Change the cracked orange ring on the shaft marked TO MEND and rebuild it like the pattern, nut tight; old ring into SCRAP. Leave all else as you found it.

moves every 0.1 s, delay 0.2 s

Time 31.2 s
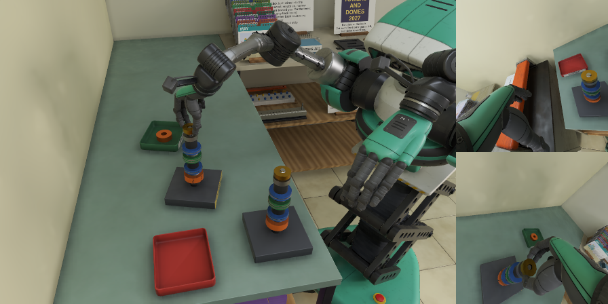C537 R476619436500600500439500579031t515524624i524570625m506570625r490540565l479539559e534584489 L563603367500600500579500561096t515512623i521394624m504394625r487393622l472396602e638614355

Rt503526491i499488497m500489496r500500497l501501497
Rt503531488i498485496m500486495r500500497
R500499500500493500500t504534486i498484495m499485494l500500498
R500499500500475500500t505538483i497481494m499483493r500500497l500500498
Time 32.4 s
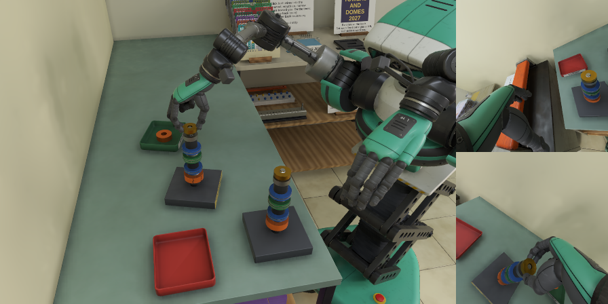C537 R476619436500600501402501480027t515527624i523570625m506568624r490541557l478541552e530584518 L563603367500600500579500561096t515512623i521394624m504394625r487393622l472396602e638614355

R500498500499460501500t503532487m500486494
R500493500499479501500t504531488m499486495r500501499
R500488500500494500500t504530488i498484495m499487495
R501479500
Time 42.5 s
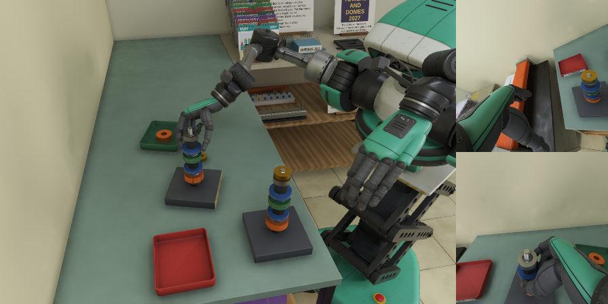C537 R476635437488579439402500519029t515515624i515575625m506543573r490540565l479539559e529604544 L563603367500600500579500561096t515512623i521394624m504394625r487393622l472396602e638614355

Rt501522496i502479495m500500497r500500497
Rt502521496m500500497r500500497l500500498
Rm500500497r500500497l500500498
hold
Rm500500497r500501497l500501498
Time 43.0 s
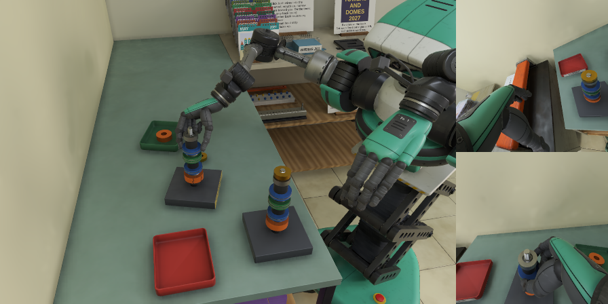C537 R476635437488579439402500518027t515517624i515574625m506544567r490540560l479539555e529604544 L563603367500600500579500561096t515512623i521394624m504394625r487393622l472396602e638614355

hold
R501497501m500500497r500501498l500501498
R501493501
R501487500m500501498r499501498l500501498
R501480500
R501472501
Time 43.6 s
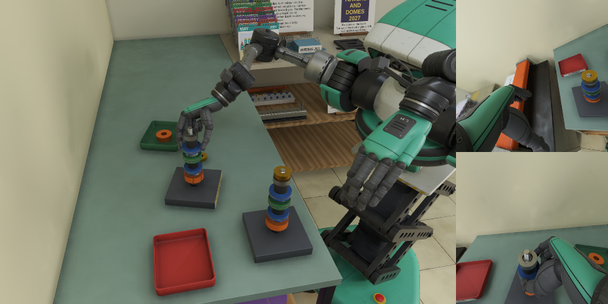C537 R476634437489579439402500518027t515517624i515574625m506544564r490541557l479541552e529604544 L563603367500600500579500561096t515512623i521394624m504394625r487393622l472396602e638614355

R501465501m500501500r500502499
R501463501e502487495
R502467500e502486494
R505474500e502489496
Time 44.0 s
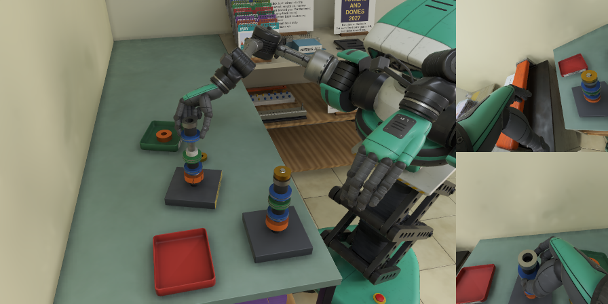C537 R476623437488579439402500519028t515517624i515574625m506545563r490542556l478541551e529601543 L563603367500600500579500561096t515512623i521394624m504394625r487393622l472396602e638614355

R510482499
R517491498
R525498497500501500500
R531506496500505500500
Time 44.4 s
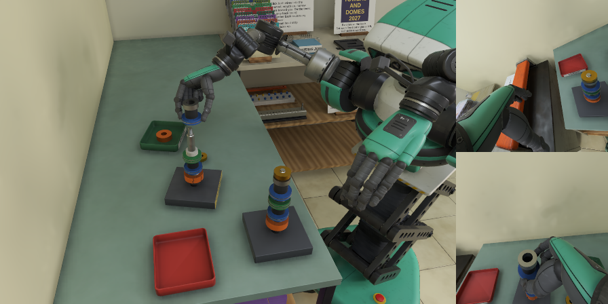C537 R478611437488579439402500519028t515517624i515574625m506545563r490543555l478541551e530596542 L563603367500600500579500561096t515512623i521394624m504394625r487393622l472396602e638614355

R535515496500510500500
R536522495500513499500
R535526494500514499500
R532530495500513500500
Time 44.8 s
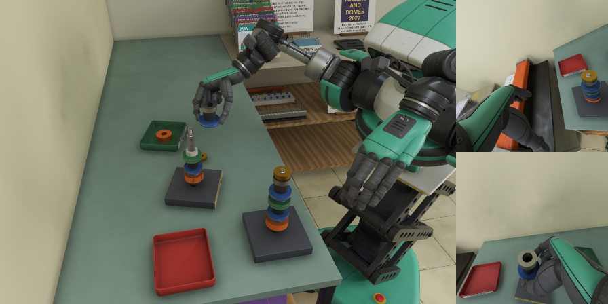C537 R492615436482579441404500529028t515517624i515574625m506545563r490543555l478541551e530594540 L563603367500600500579500561096t515512623i521394624m504394625r487393622l472396602e638614355

R529534496500511500500e496493480
R523537497500509499500e496495480
R517539497500507499500
R514541498500506499500
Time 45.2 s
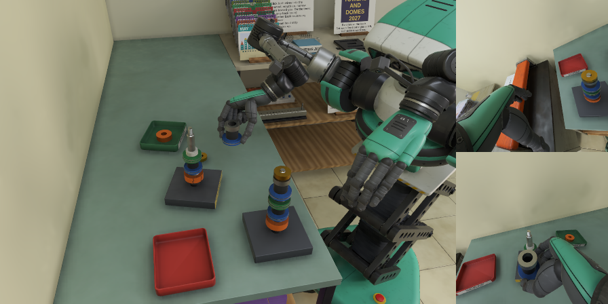C537 R505629434471578445411500546028t515517624i515574625m506545563r490543555l478541551e528592531 L563603367500600500579500561096t515512623i521394624m504394625r487393622l472396602e638614355

R513542498500505500500
R511541499501504500500
R509540499501504500500
R507536499500503500500e494509484
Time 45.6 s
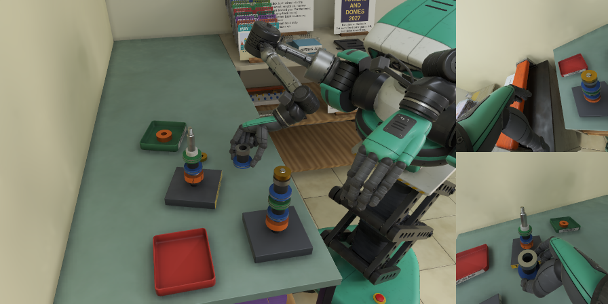C537 R511645433467578447415500553028t515517624i515574625m506545563r490543555l478541551e526594525 L563603367500600500579500561096t515512623i521394624m504394625r487393622l472396602e638614355

R504531499e496507488
R502523500
R501514501
R501507501
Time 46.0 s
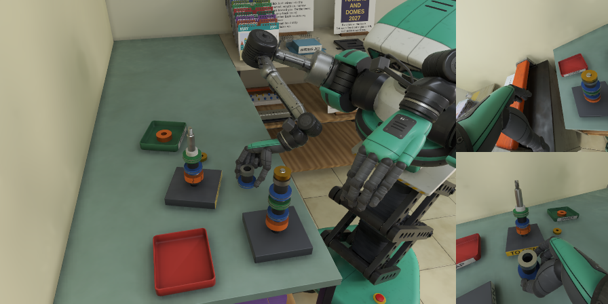C537 R513661433465579449417500556028t515517624i515574625m506545563r490543555l478541551e523598517 L563603367500600500579500561096t515512623i521394624m504394625r487393622l472396602e638614355

hold
hold
hold
R500502500
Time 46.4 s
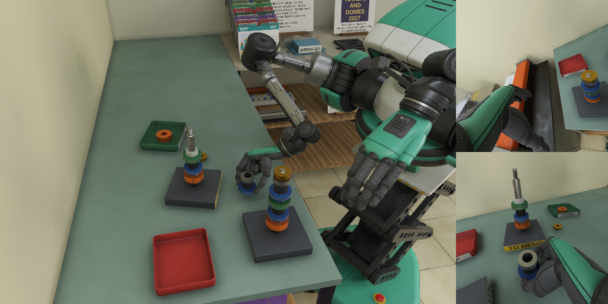C537 R514665433465579449417500556028t515517624i515574625m506545563r490543555l478541551e523600516 L563603367500600500579500561096t515512623i521394624m504394625r487393622l472396602e638614355

R499505499
R499509499
R500511500
R501510501
R500507500t502516497i501484497
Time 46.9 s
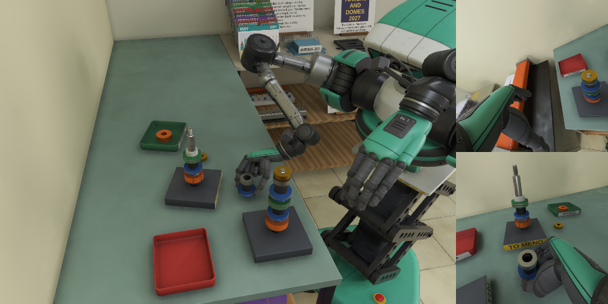C537 R513668433465579449417500556028t515517624i515574625m506545563r490543555l478541551e522602515 L563603367500600500579500561096t515512623i521394624m504394625r487393622l472396602e638614355

R500503500t501505499i501495499
Rt499499500i500501500
Rt499499500
R500499500
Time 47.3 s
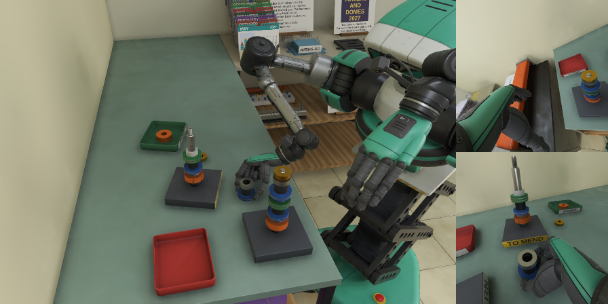C537 R513671433465578449417500556029t516516624i515575625m506545563r490543555l478541551e522603514 L563603367500600500579500561096t515512623i521394624m504394625r487393622l472396602e638614355

Rt499499500i500501500
Rt499495500i500504500
Rt499489500i500512500m500499505r500498504l500500503
Rt499488500i500510500m500498507l500499503
Rt500490500m500498507r500498507l501498506
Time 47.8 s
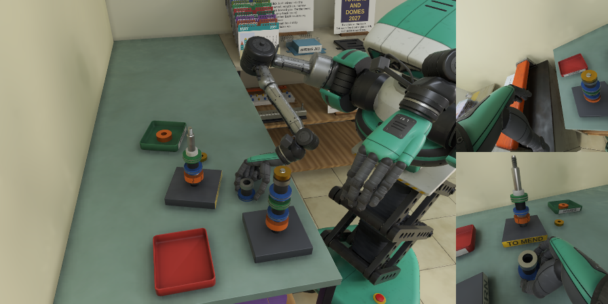C537 R513671433465579449417500556034t515513624i515578625m506545563r490543556l478541551e522603514 L563603367500600500579500561096t515512623i521394624m504394625r487393622l472396602e638614355

Ri500501500m500500506r500500504l500499503
Rt500501500m500500504r500500502
Rt500505500m500500503r500500502l500500502
hold
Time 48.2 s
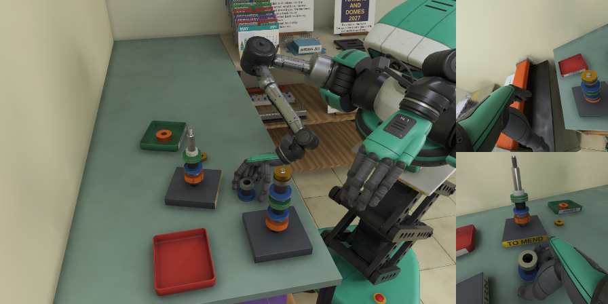C537 R513671433465579449417500556049t515501624i515587625m506543572r490541562l478540556e522603514 L563603367500600500579500561096t515512623i521394624m504394625r487393622l472396602e638614355

Rr500500502
Rr500500502l501500502
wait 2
R502495503t500497500i500504500r500499501
R504489506
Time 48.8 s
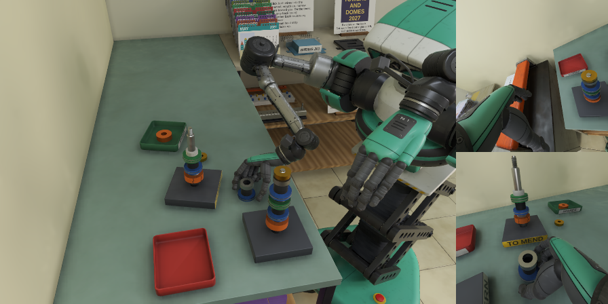C537 R513671433465579449417500556044t515506624i515587625m506543574r490541565l479540559e522603514 L563603367500600500579500561096t515512623i521394624m504394625r487393622l472396602e638614355

R507480511i500503500
R509473514500501500500
R504469516500502500500
R496469515500503500500t500503500i500498500
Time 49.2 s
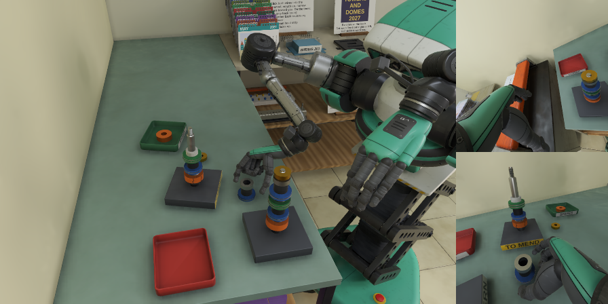C537 R516663437465579449418500557048t515504624i515590626m506543574r490540566l479540559e523600520 L563603367500600500579500561096t515512623i521394624m504394625r487393622l472396602e638614355

R482472514500505499500e507493522
R471474512500506499500t501510500i501491500m500500498r500500498l500500499e507494521
R464474511500507500500t500501500i500499500m500501500r500501500l500499500
R461474510500508500500t501508500i501492500m500500499r500500499l500500499
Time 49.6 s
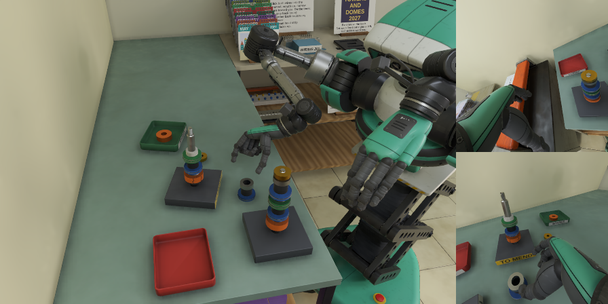C537 R511652442463579451421501561045t515506624i515589626m506543574r490540566l479540559e525597527 L563603367500600500579500561096t515512623i521394624m504394625r487393622l472396602e638614355

R460476507500508500500t500496500i500503500m500500501r500500501l500500501
R461479504500507500500m500500501
R465487497500506501500
R470494490500504501500
